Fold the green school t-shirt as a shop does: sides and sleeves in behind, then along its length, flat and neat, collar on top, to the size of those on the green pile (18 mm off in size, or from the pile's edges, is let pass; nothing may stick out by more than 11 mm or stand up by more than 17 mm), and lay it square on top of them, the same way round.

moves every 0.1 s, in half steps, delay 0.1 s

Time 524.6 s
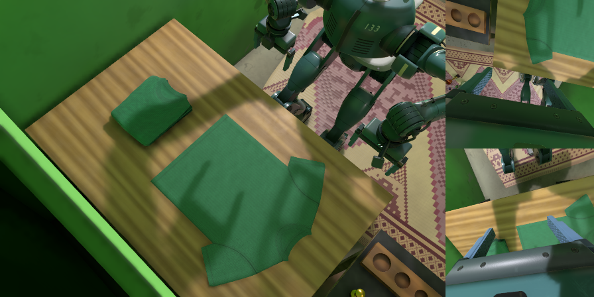C566 R546762442500600500571500430110e523718514 L606750352500600500428500569110e670714386

hold
R500496500 L500496500
R500484500e500484500 L500484500e500484500
R500466500e500466500 L500466500e500466500
R500452500e500454500 L500452500e500454500
R500446500e502452498 L500446500e498452502
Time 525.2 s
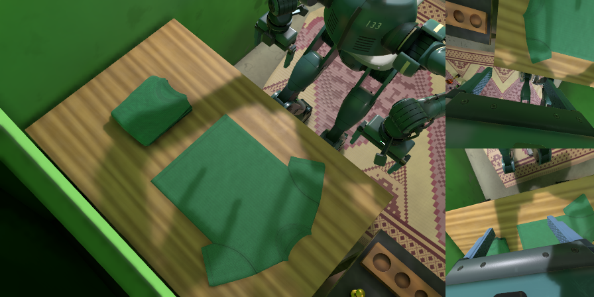C566 R546756442500600499571500430110e523714514 L606745352499600500428500569110e670711386

R500448500e502454498 L500448500e498454502
R500456500e500458500 L500456500e500458500
R500458500e500458500 L500458500e500458500
R500460500e500458500 L500460500e500458500
R500462500e500460500 L500462500e500460500
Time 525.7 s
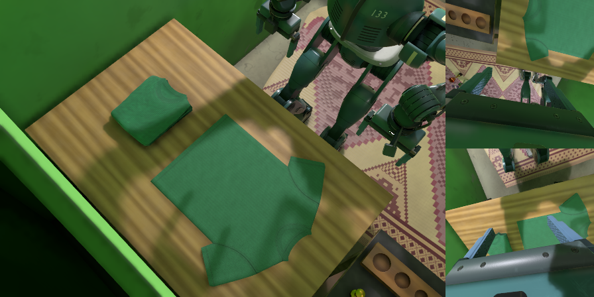C566 R546744442500600500571500430110e523702514 L606732352500600500428500569110e670699386

R500462500e500460500 L500462500e500460500
R500470500e498462500 L500470500e504462499
R500484500e498474502 L500484500e505474497
Re498490500
hold
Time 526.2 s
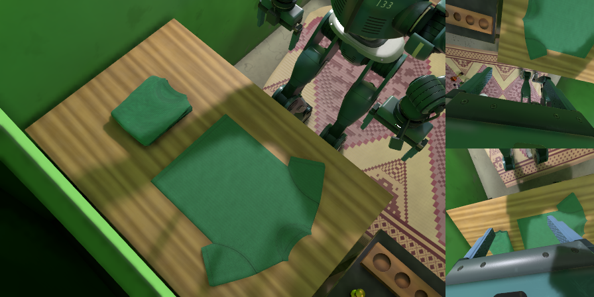C566 R546736442500600499571500430110e523693514 L606725352500600500428500569110e670689386

hold
hold
hold
B505502500
B516506500
B530510500
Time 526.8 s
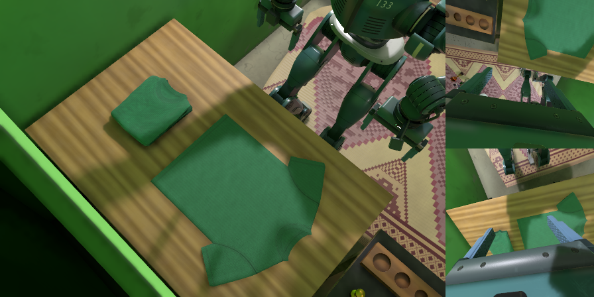C566 R545736442500600499571500430110e523693513 L606724352499600500428500569110e670689385

B543514500
B552517500
B557520501
B560521501
B558520500
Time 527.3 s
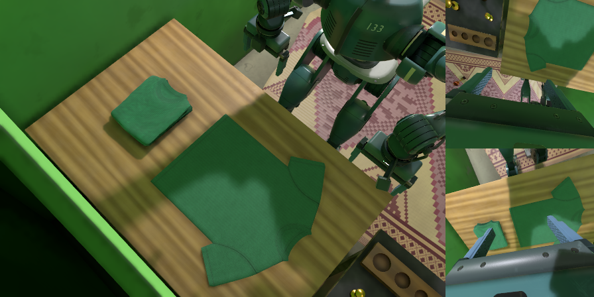C566 R534737417500600499572500430110e512693492 L594725327500600500428500569110e660689364

B554518500
B545515500
B534511500
B521507500
hold
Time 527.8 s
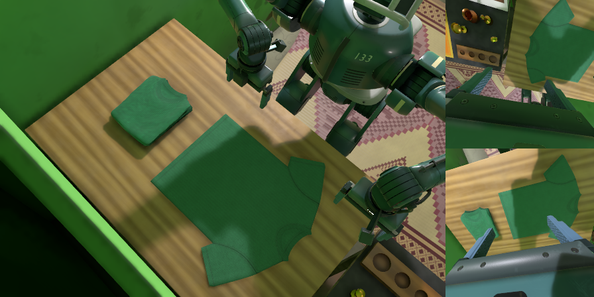C566 R523737394500600500571500430110e500693467 L583725304500600500428499569110e648689339

hold
hold
hold
hold
hold
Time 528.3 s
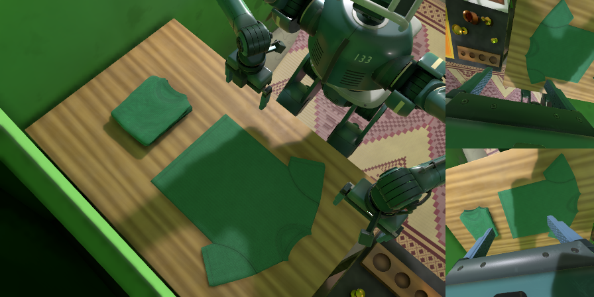C566 R523737394500600500572500430110e500693465 L583725304500600500428500569110e647689337

hold
R492504501500508500500 L496506499500508500500
R484508502500516500500 L490512498500516500500
R479512503500520500500 L486518500500520500500
R477512503500522500500 L486518500500522500500
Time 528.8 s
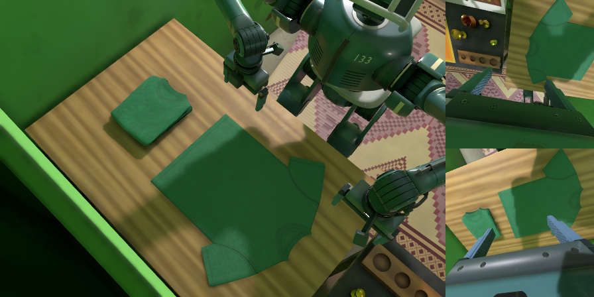C566 R520738394500600500566500425110e499693465 L582726303500600500433500574110e646690337

R475514504500526500500 L486520500500526500500
R471516504500528500500 L484522500500528500500
R469518503500530500500 L482524499500530500500
R469516503500532500500 L480526497500532500500
R467516503500534500500e498502512 L478526497500534500500e484508496
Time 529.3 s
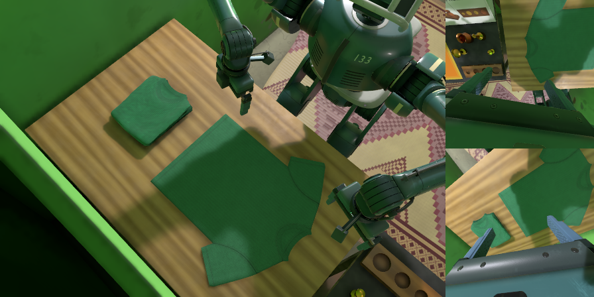C566 R513742395500600500546500411110e497695468 L578732303500600500454500589110e644693335

R465518505500534500500e498502512 L478528499500534500500e484506496
R465518505500534500500e496504512 L478528499500536500500
R465520505500536500500 L480528499500536500500
R463520504500538500500 L478530497500536500500
R461520504500538500500 L478530499500538500500
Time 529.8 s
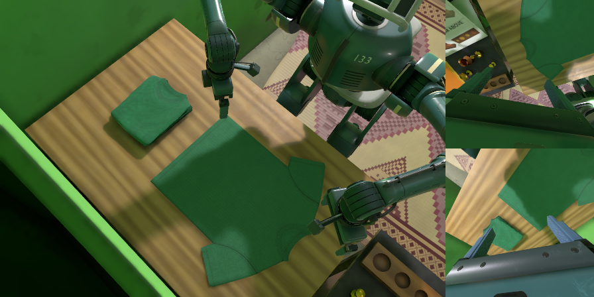C566 R504747396500600500515500401110e496696471 L572740303500600500485500599110e640696333

R461520504500538500500 L476530498500538500500
R463520504500538500500 L478530499500538500500
R463520504500536500500 L478530499500538500500e483512495
R463520504500536500500 L478530499500536502500e483510495
R465520505500536500500 L478528499500536502500e483512495
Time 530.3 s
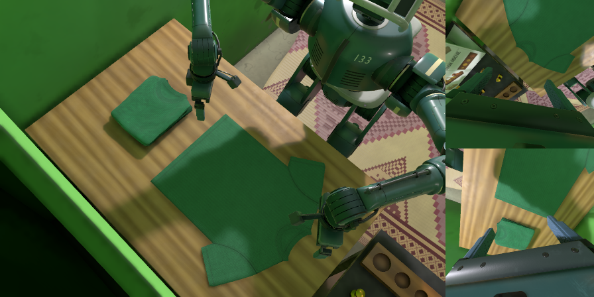C566 R494752397500600500480500402110e494699473 L566748302500600500520500598110e635700331

R465518505500536502500 L478528497500536500500e482514497
R467518505500534502500 L480526497500534500500
R467516503500532500500 L482526499500532500500
R469516503500530500500 L482524499500530500500
R471516504502528500500e500500498 L482524499500528500500
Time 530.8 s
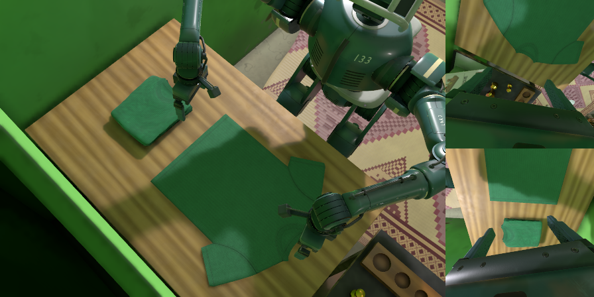C566 R485757398500600499450500413110e493701474 L561755302500600500549500587110e630704330

R473516504502526500500 L484522498500526500500
R477512503500524500500 L486520498500524500500
R479512503500522500500 L486516498500522500500
R481510503500518500500 L488514500500518500500
R488506500500510500500 L494508501500512500500
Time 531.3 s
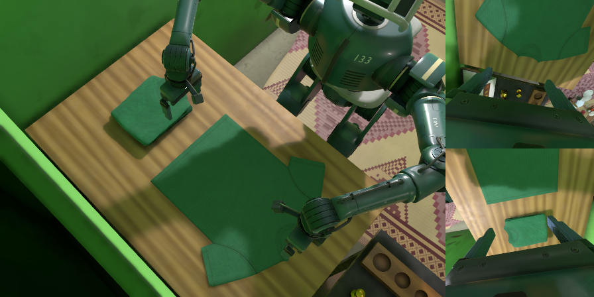C566 R478760399500600500432500426110e493702473 L557760301500600500568500574110e626707329

hold
L500500500
hold
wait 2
R497520493500500500494 L496520497500500500494
R492540485500500500486 L492542497500500500486e494512497
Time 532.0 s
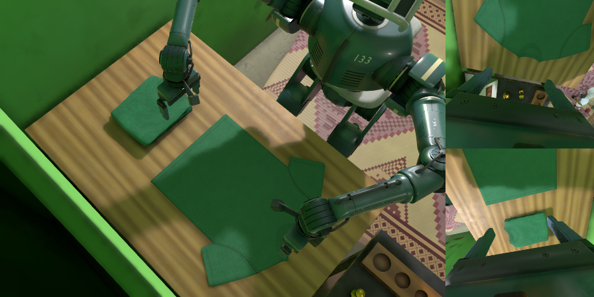C566 R477761399500600500430500428110e493702473 L556761301500600500570500571110e625708329

R488560476 L488560496e490518496
R486566472500502500488 L486566496500500500490
R485574469 L487574494
R483580467500500500488 L483580493500500502488
R483586465 L483584493
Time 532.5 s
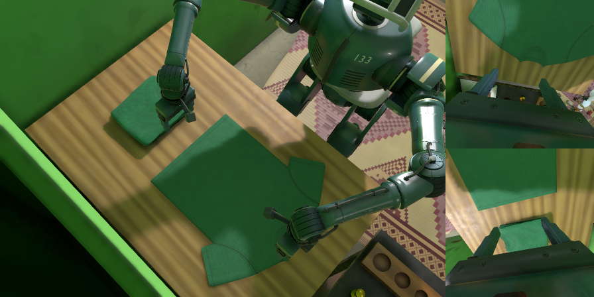C566 R474776393500600500430500429087e491709465 L553776300501600500570500571086e622714328

R483588463498500500487e499542451 L483588495500498500487e474540500
R483590463 L483590493e469542503
R481590463500500502488 L481590493500500500488e469548505
R483588465 L483586493e471552506
R483582465500500500491 L483582495500500502491e469550507
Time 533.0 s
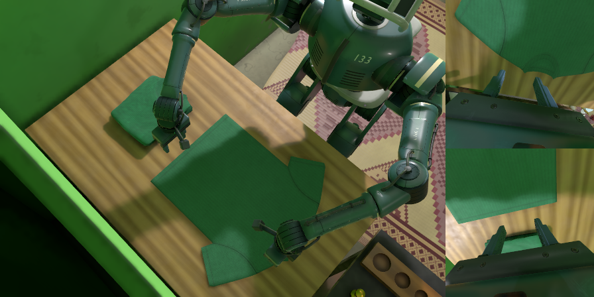C566 R469799384500600500430500429056e491721452 L549799298500600500570500572055e615726328

R485576469 L484576496
R486572472498500500494 L486572496500500500494
R488560476 L486560496
R491548480 L488550496
R496528487 L494528497
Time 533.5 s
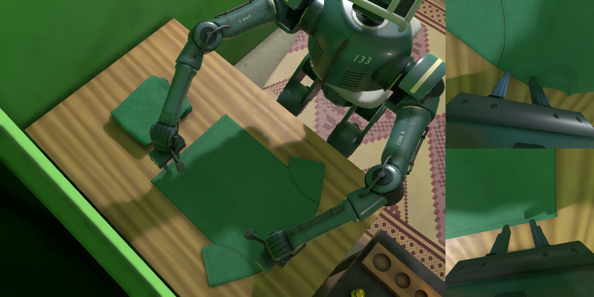C566 R466819376501600500430500428041e495737440 L545819297500600500570499572040e607740331

R499510496
L500498500
hold
hold
R498504500 L500504498
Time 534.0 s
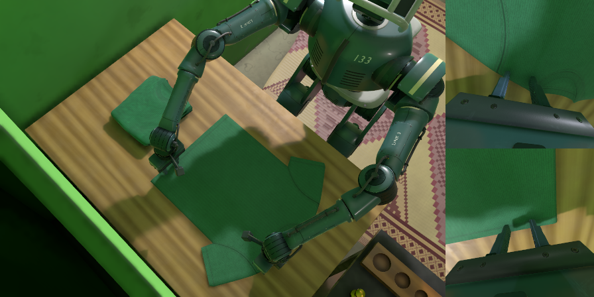C566 R465822374500600500430500428041e497741437 L544822297500600500570500572040e605743332

R498506500 L502506500
R500510500 L502510502
R500512500 L502512500
R500512502 L500512500
R500512502 L500512502
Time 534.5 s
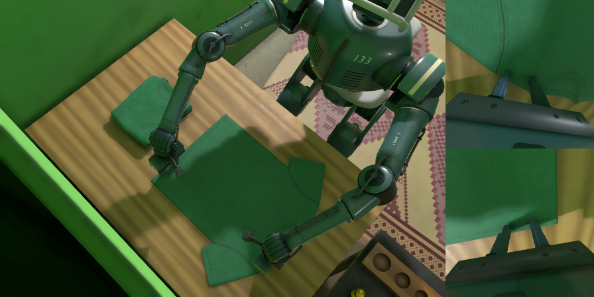C566 R465824374500600500430500428041e497742437 L544824297500600500570500572040e605744332

R500510502 L500510502
R500510500 L500510502
hold
R500510502
hold
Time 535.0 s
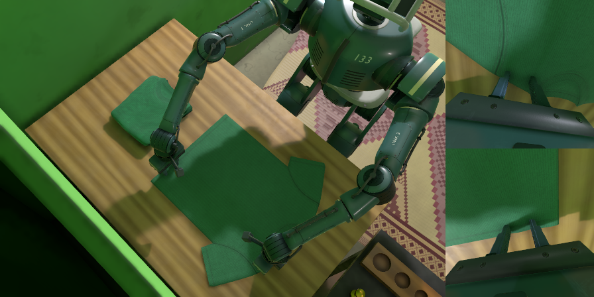C566 R465825374500600499430499428041e497743437 L544825297500600500570500572040e605745332

hold
R500508502502500500494 L500510502500500500495
R500508502502500500490 L500508502500500500490
hold
R500506500
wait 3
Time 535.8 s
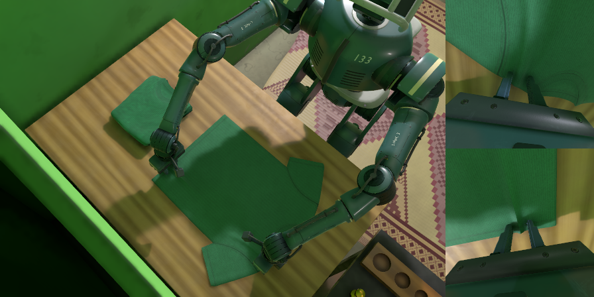C566 R464825374499600500430499428031e497743437 L544825297500600500570500572031e605745332

R500508500500500498496 L500508500500500500496
hold
hold
hold
R502508502500500500495 L500508498500500500495
hold
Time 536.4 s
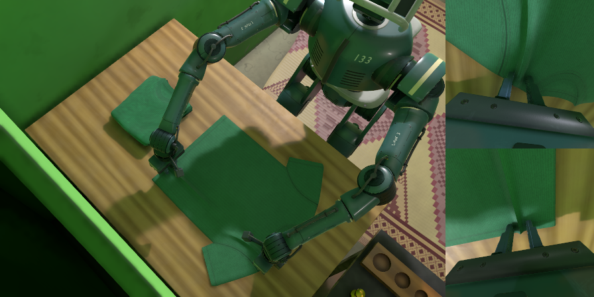C566 R464825374500600500430500428027e497743436 L544825297500600500570500572027e605744332

L502508500
hold
hold
hold
hold
R500506500502500498494 L502508500500500498494
